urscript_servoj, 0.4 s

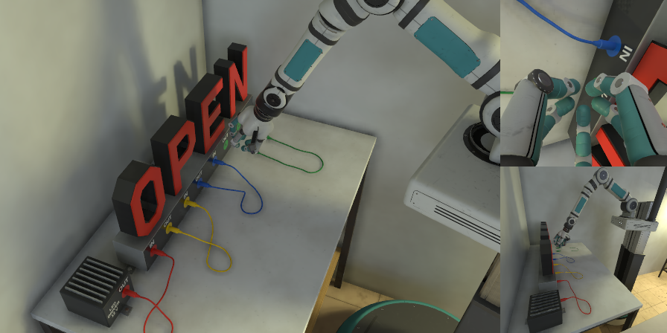R joints -8 54 99 -6 0 37, 698 89 102, 46 6 -89, 82 -41 39, 22, tips 0 -20 145, 17 -6 144, 11 15 144, -11 15 144, -18 -6 144. Torso joints 883. Base. Camera -34 977 1117, 44 -56 -70, -78 -62 0
servoj([-0.1365, 0.9349, 1.7308, -0.1061, -0.0037, 0.6503])
rq_move(220)
set_thumb([0.000, -0.020, 0.145])
set_index([0.017, -0.006, 0.144])
set_middle([0.011, 0.015, 0.144])
set_ring([-0.011, 0.015, 0.144])
set_little([-0.018, -0.006, 0.144])
set_torso([0.883])
set_base([0.000, 0.000, 0.0000])

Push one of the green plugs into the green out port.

servoj([-0.0487, 1.0145, 1.4876, 0.0436, 0.4157, 0.4596])
rq_move(208)
set_thumb([0.000, -0.023, 0.146])
set_index([0.022, -0.007, 0.147])
set_middle([0.013, 0.018, 0.147])
set_ring([-0.013, 0.018, 0.147])
set_little([-0.021, -0.007, 0.147])
set_base([0.000, 0.000, 0.0001])
